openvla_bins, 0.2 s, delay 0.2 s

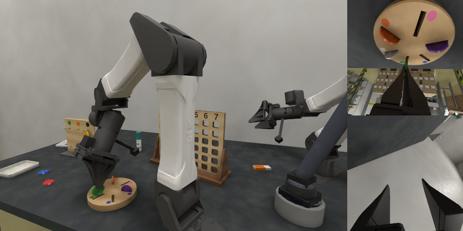R 404 45 865, -70 11 70, -68 -40 -61, 75. L -203 190 473, -34 91 -24, 75 11 -66, 4. Camera 317, 0 -99 -17

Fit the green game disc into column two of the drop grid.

128 128 128 128 128 128 255 131 106 140 128 152 138 0
